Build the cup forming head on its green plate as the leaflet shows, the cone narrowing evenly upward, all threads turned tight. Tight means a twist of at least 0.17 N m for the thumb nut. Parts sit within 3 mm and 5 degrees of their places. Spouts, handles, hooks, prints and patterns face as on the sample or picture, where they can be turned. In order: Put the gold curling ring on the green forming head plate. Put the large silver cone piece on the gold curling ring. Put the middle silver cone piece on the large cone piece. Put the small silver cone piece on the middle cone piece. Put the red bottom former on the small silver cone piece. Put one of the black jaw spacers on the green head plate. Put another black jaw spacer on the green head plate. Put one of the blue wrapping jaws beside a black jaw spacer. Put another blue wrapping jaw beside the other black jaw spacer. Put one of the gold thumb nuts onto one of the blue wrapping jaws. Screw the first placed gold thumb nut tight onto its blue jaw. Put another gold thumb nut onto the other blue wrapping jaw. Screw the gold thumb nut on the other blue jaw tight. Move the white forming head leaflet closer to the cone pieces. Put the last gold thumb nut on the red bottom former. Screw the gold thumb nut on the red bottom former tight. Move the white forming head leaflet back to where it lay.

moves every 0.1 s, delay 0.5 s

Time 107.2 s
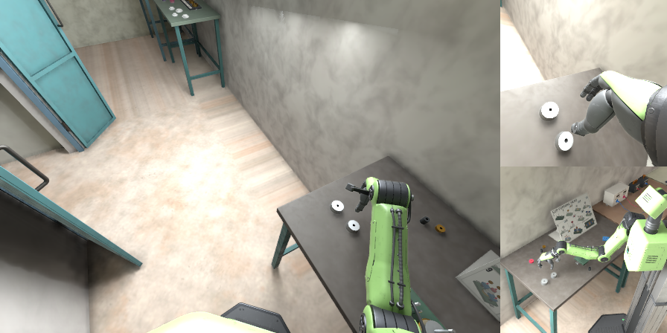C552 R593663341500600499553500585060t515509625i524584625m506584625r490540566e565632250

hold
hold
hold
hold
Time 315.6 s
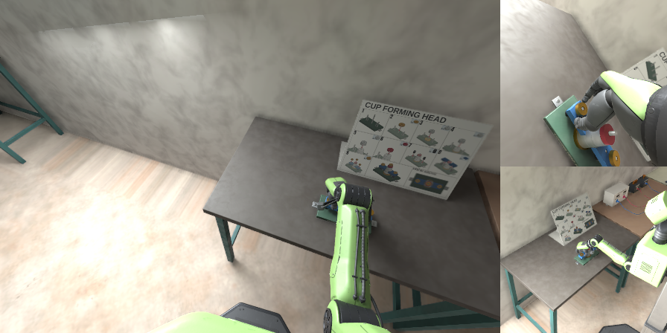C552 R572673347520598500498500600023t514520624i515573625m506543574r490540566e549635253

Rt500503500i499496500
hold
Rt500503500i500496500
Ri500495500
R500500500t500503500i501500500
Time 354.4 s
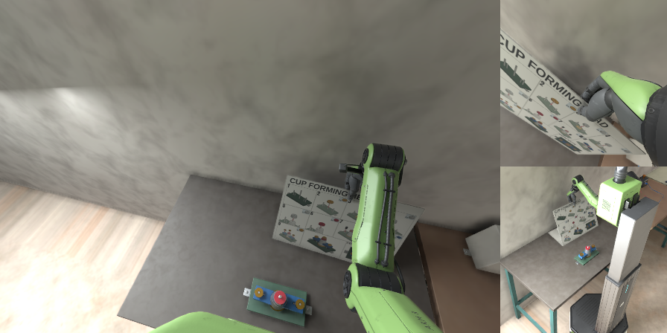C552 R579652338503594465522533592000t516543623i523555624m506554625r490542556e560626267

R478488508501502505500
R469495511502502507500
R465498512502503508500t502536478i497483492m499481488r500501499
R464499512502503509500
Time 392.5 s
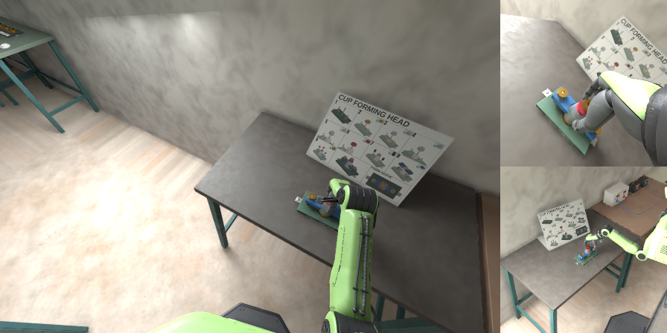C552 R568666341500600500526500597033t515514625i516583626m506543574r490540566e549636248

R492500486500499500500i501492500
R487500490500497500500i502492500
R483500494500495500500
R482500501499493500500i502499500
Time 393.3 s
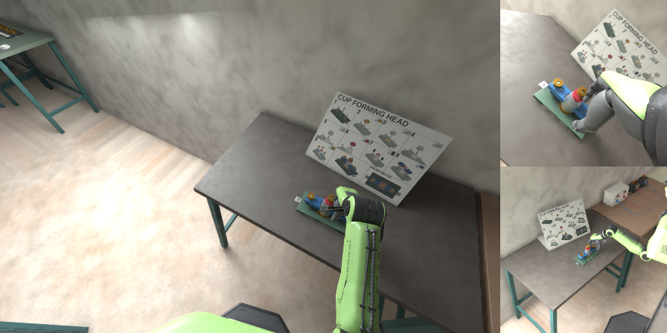C551 R568666334500600501528499596029t515514625i515574625m506543574r490540566e548638241

R510500511500503500500
R513500505500504500500
R515500500500505500500i499501499
R515500495500505500500
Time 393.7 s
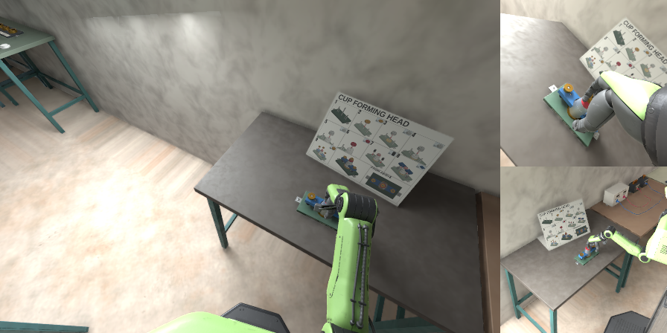C552 R564666338500600500521500598031t515514625i515578626m506543574r490540566e545637245

R514500490500505500500
R510500487500504500500i500494500
R505500486500503500500i500492500
R498500486i501492500
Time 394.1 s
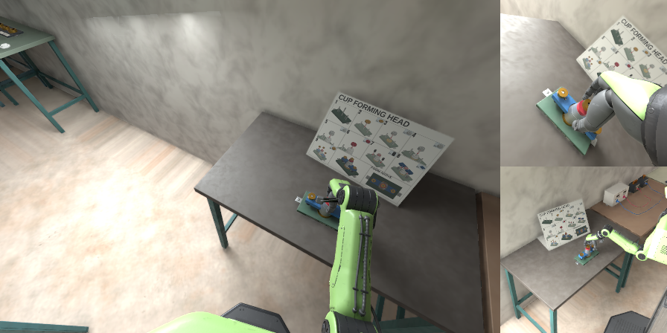C552 R568666341500600500526500597034t515514625i516583626m506543574r490540566e549636248

R492501486500499500500i501492500
R487500489500497500500i502493500
R483500494500495500500
R481500501499494500500
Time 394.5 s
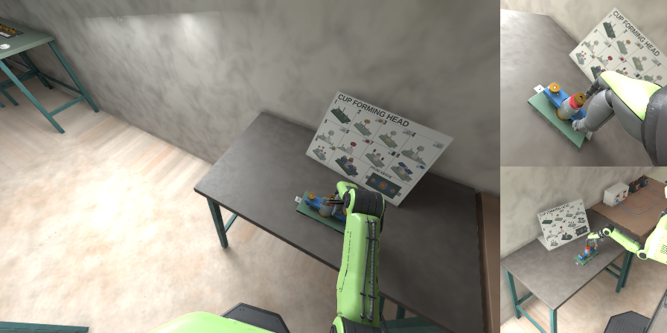C552 R572666338500600500531500595034t515514625i514583625m506543574r490540566e551637245

R483501507499494500500i501501500
R490501513500495500500i500503500
R496500517i500504500
R504500516500500500500
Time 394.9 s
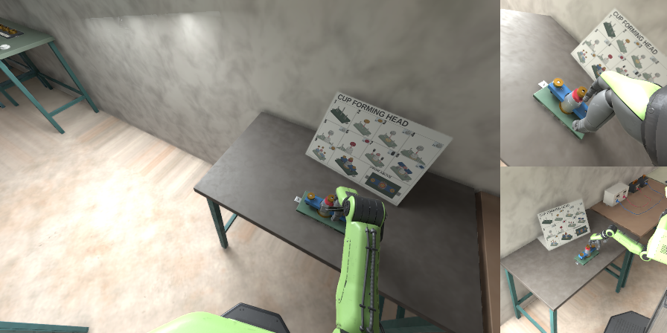C551 R568666334500600501528499596030t515514625i515575625m506543574r490540566e548638241

R510500512500503500500
R513500505500504500500
R514499500500505500500i499501500
R515500494500505500500
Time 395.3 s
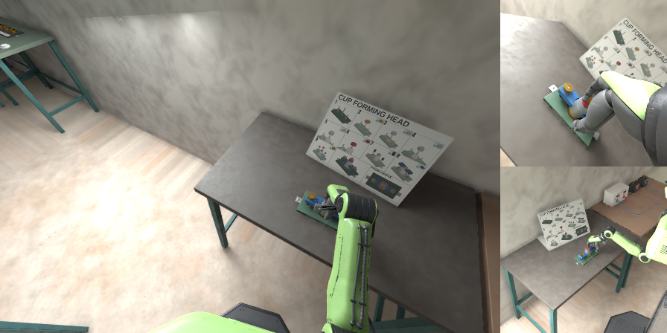C552 R564666338500600500521500598031t515514625i515577625m506543574r490540566e545637245

R514501490500505500500i498497500
R510501487500504500500i498494500
R505500486500503500500i499492500
R498500486i501492500
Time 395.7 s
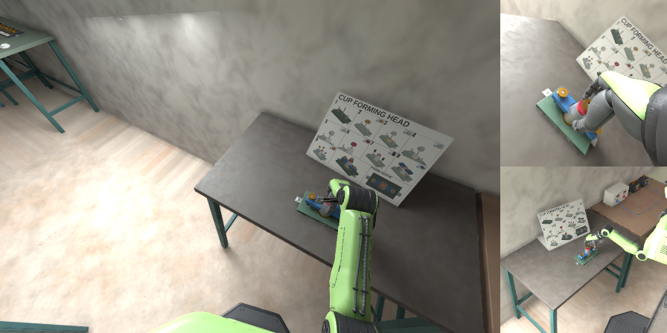C552 R567666341500600500525500597033t515514625i516581625m506543574r490540566e548636248

R492501486500499500500i502493500
R487500490500497500500i502494500
R484500495499495500500
R482500502499494500500
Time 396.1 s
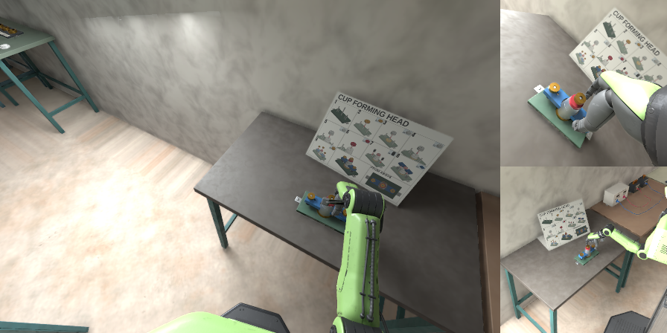C552 R572666338500600500531500595034t515514625i513583625m506543574r490540566e551637245

R483501506500494500500i501501500
R490500506500496500500i500503500
R496500502500498500500i500504500
hold
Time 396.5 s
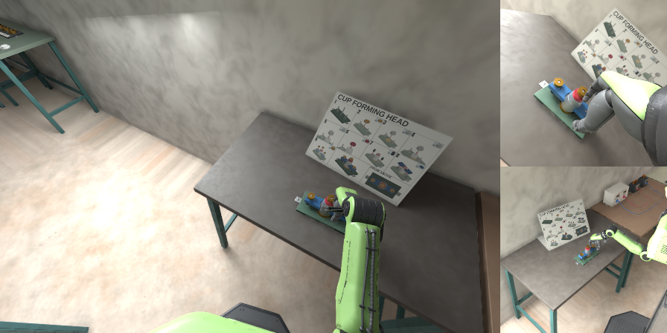C551 R568666334500600500528500596030t515514625i515575625m506543574r490540566e548638241

hold
R499499508500499500500i500501500
R500500515
R505500517500501500500
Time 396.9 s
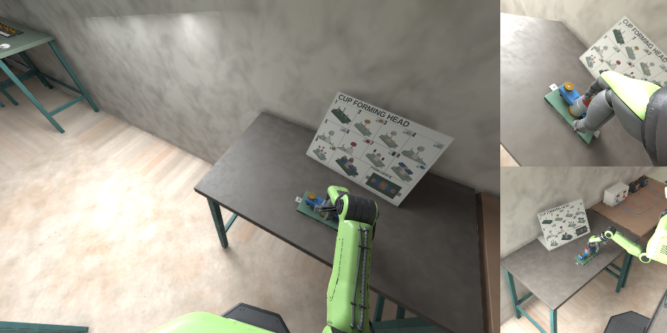C552 R564666335500600500522500597031t515514625i515577625m506543574r490540566e545638243

R511500512500503500500
R514500505500504500500
R514500500500505500500
R514500495500505500500
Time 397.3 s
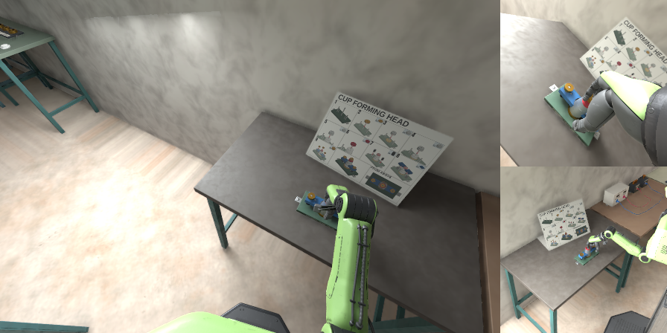C551 R564666338500600500521500598032t515514625i515579625m506543574r490540566e545637245

R513500491500505500500i499496500
R510501487500504500500i499493500
R504501485500503500500i499492500
R498500485i500491500
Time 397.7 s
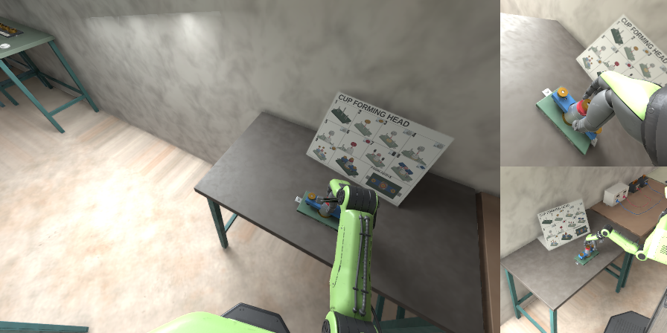C552 R568666341500600500526500597034t515514625i516583625m506543574r490540566e548636248

R493500486500499500500i501492500
R487500490500496500500i502493500
R484500495500495500500i501498500
R482500501500494500500i502501500
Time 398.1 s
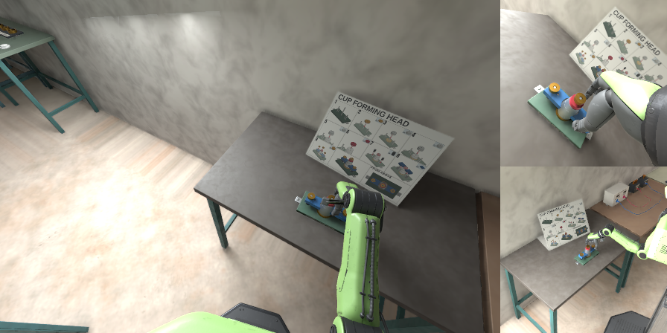C552 R572666338500600500531500595034t515514625i514583625m506543574r490540566e550637245

R483501507500493500500i501503500
R489501514499495500500i501503500
R496500520499497500500i500503500
R504499521500500500500
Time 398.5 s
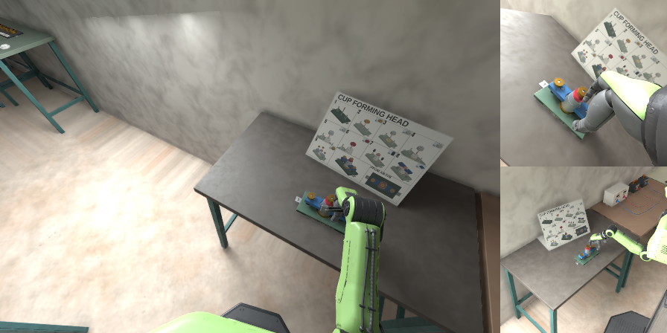C551 R568666334500600500528500596030t515514625i514574625m506543574r490540566e548638241

R509500519i499501500
R513500513500503500500
R514500508500504500500
R511500504501504500500
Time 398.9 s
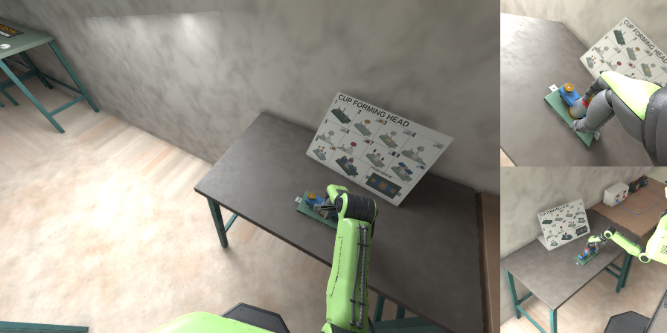C552 R564667337500600500522500598031t515514625i516578625m506543574r490540566e545638244

R508500501501503500500
R504500500
hold
hold
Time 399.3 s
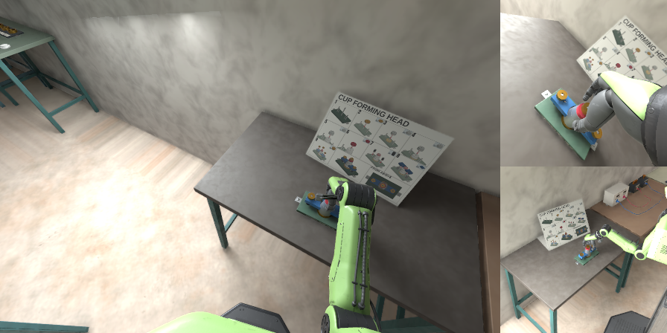C552 R568667344500600500525500597032t515514625i515579625m506543574r490540566e548635251

hold
hold
R496500497499499500500
R493500494499498500500
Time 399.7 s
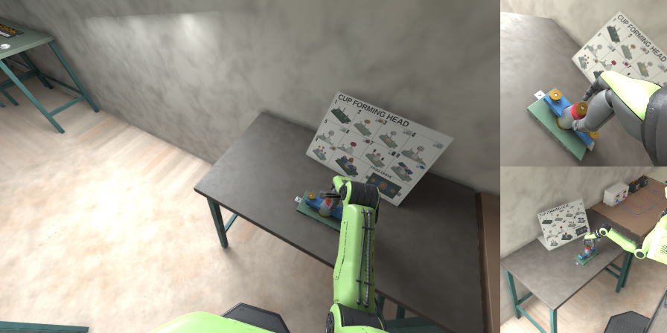C552 R570667345500600500527500596032t515514625i515579625m506543574r490540566e550635252

R493501491
R497500491
R502500492500501500500
R508500494500503500500
R510501493500504500500i500495500
R510501492500504500500i500493500
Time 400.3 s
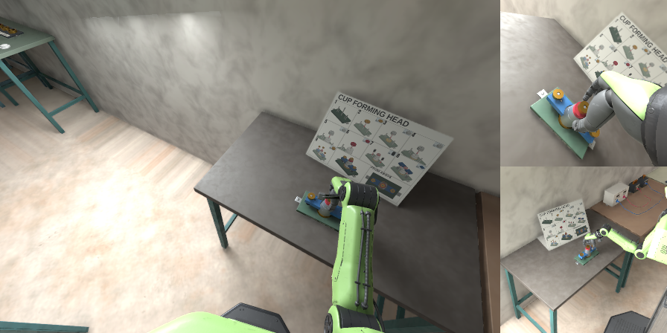C552 R568667343500600500525500597032t515514625i515579625m506543574r490540566e548636250

R507500498i501492500
R504500506i501492500
R494500511500497500500i501493500
R485500509500494500500
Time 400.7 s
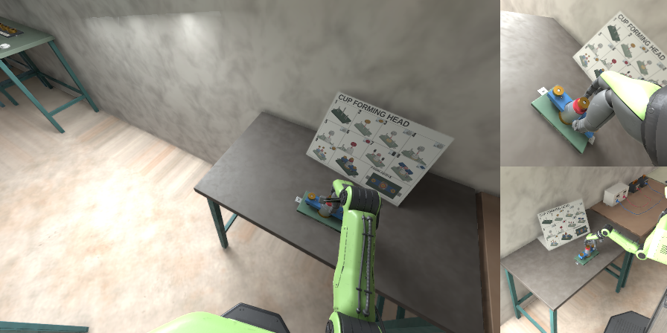C552 R570667340500600500528500596034t515514625i515584625m506543574r490540566e550636247

R486500502
R493499494i501498499
R502500492500501500500i500498499
R507500493500503500500i500496499
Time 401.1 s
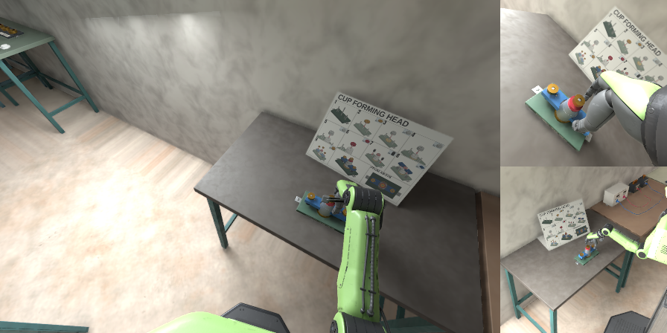C552 R571667342500600500529500596031t515514625i515577626m506543574r490540566e550636249

R510500492500504500500
R510500491500504500500i500492500
R508500497500503500500i500491500
R504500505i500490500
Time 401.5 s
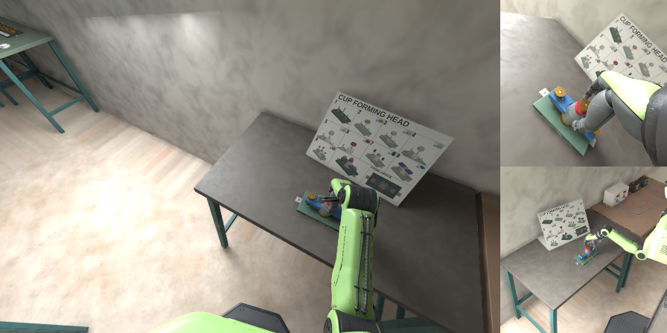C552 R568667341500600500526500597033t515514625i516582625m506543574r490540566e549636248

R494500510499497500500
R485500509499494500500
R486499502500495500500
R492500495
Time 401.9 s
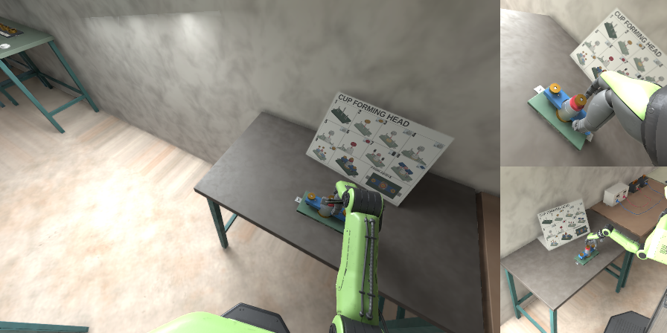C552 R572667340500600500531500595033t515514625i515581625m506543574r490540566e551636247

R501500492500501500500i502497499
R507500492500503500500
R510500491500504500500i501493499
R509500491500504500500
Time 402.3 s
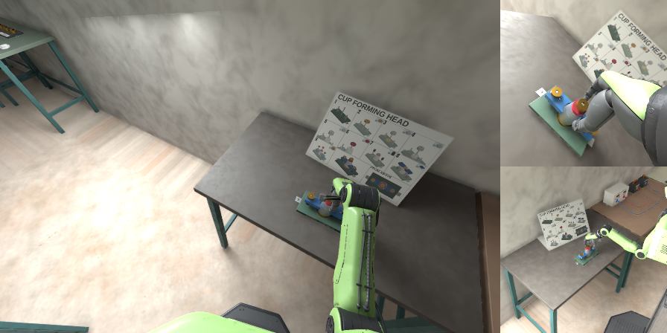C552 R568667343500600500525500597031t515514625i514577625m506543574r490540566e548636249

R507500497i500490500
R504500505i500490500
R498500513500499500500i501491500
R492500515500496500500
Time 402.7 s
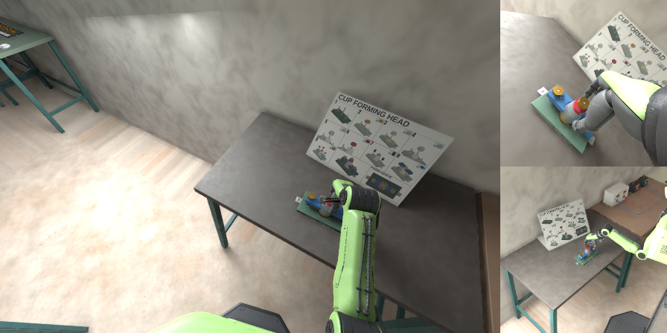C552 R570667340500600500528500596034t515514625i516583625m506543574r490540566e550636247

R493499510
Ri500503500
Ri499506500
R500500500i499506500
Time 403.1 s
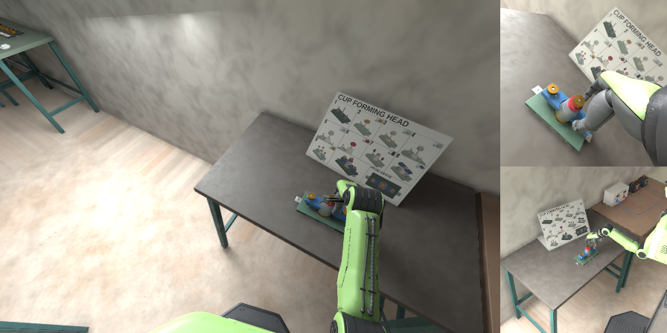C551 R572667342500600500530500595030t515514625i515575625m506543574r490540566e551636249

hold
hold
Ri500501500
hold
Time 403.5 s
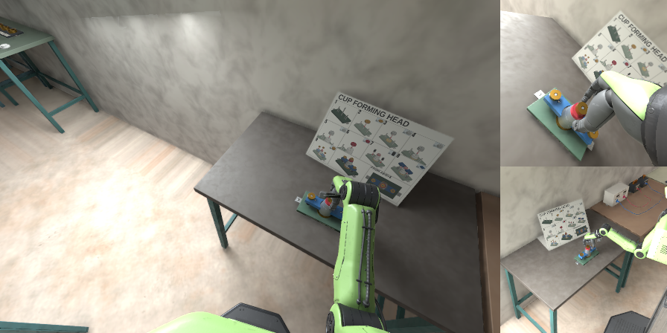C552 R570667345500600500527500596030t515514625i516575625m506543574r490540566e550635252

Rt500505500i500496500
R500500500499498499500i500495500
R499500500499496497500t500505500i500495500
R499500501499493496500i500498500
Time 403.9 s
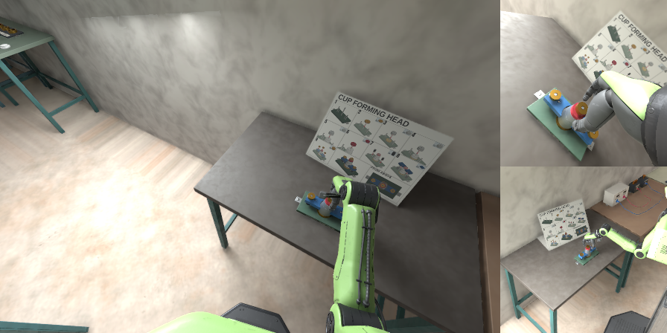C552 R570667345500600500527500596032t515514625i515579625m506543574r490540566e550635252

R499500501499491494500t500508499i501493499m500500499r500500499
R499500501499488492500t499503500i500497500m500501500r500501500
R498501501499487491500t500499500i500501500m500500501
R498501501499486491500i499503501r500500501
R498501500500486491500t500498500
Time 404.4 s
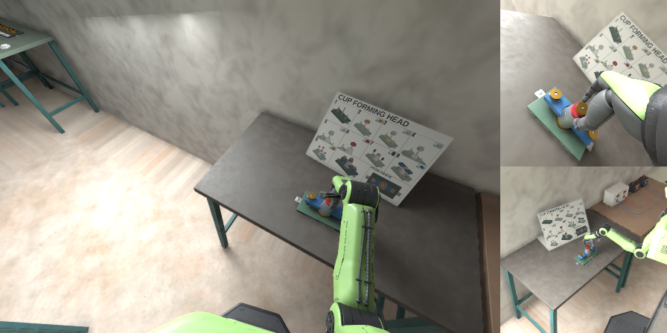C552 R570667345502600499523500597024t516519625i515574625m506543574r490540566e549635252

R498500500500488491500
R498500500500490493500
R499500500500492494500
R499501500501495496500
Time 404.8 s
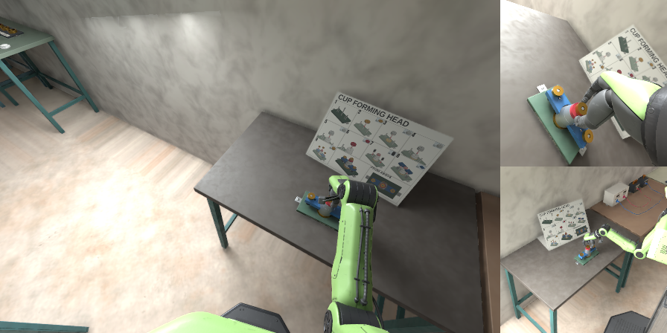C552 R570667345514599499506500600021t515522624i515572625m506543574r490541566e548635252

hold
R499500500500499500500
R500500500
hold
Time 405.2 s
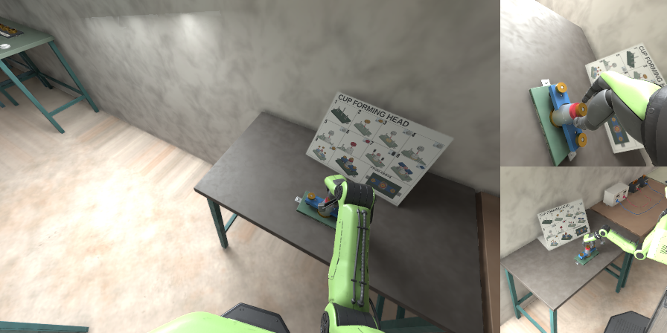C552 R570667346525597502490500599022t515521624i515573626m506543575r490540566e547635252

R500500500500500500500
hold
Rt500506500i500493500
hold
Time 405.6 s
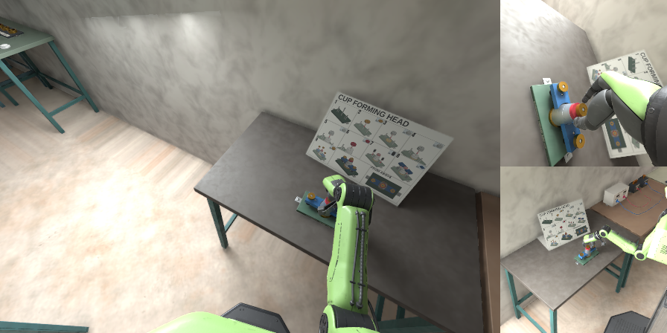C552 R570667346528596504486500599022t515521624i515573626m506543575r490540566e546636251

Ri500493500
Rt500504500i501493500
Rt500499500i501493500
Rt500508498i501490497m500500499r500500499
Rt502525491i504475489m500500497r500500497
Rt504540482i507462480
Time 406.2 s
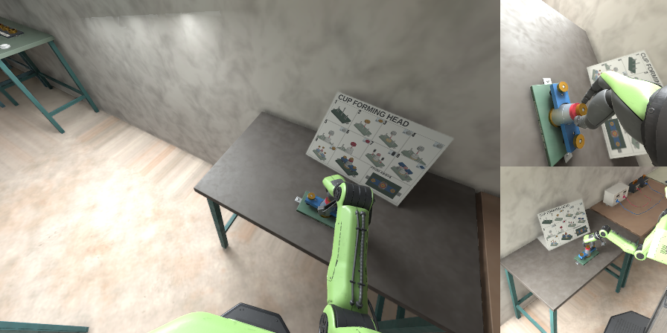C552 R570667346528596504486500599015t515526624i515568626m507543575r490540566e546636251

R500500499t505542479i508460477m500500497r500500497
Rt505542479i509460477m500500497r500500497
Rm500500497r500500497
Ri508459477m500500497r500500497
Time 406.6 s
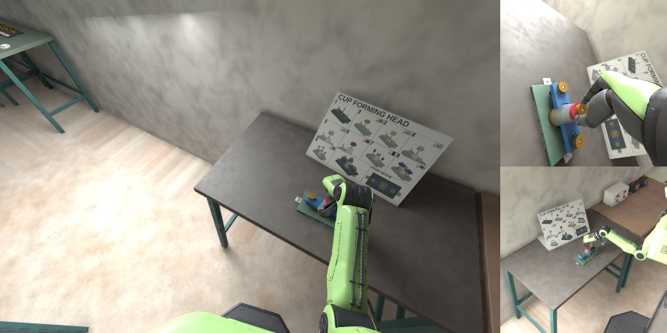C552 R570667346528596504486500599013t515526625i515565626m507543574r490540566e546636251

Rm500500497r500500497
R500500500500501501500
R500500500500503502500m500500497r500501497
R501499501499505504500
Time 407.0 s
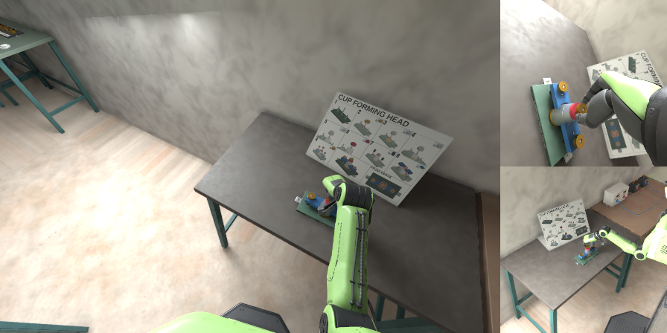C552 R570667346528596504486500599010t515529624i515564625m507543570r490540562e546636251

R501499501499508506500m500500497
R501499501499510508500m500501498r500501499
R502499501500512509500
R502499500501514509500
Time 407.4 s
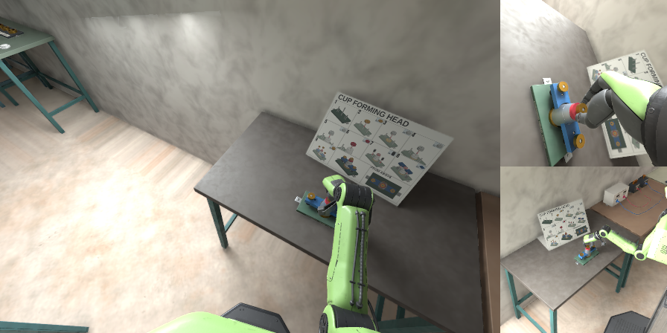C552 R570667346527596504487500599010t515529624i515564625m507544567r490540558e546636251

R502499500501514510500
R502499500501514510500
R502499500501514509500t508541480m500501499r500501500
R502499500502514509500
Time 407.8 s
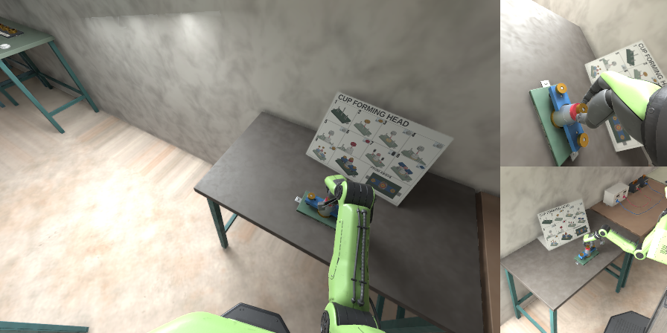C552 R570667346518598500499500600010t514529624i516564625m507544563r490542556e548635253

R502500500503515509500
R502500499503514508500t510541479i508459477
R502500499503512507500
R501500499502509506500
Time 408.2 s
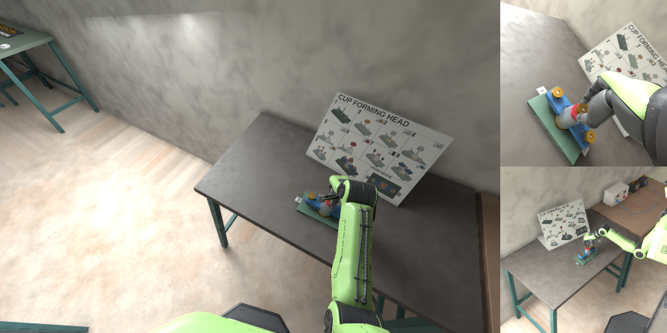C552 R570667346504600499520500598010t513529624i516564625m507545563r490542556e549635252

R500500499502507504500
R500500500501504503500
hold
hold
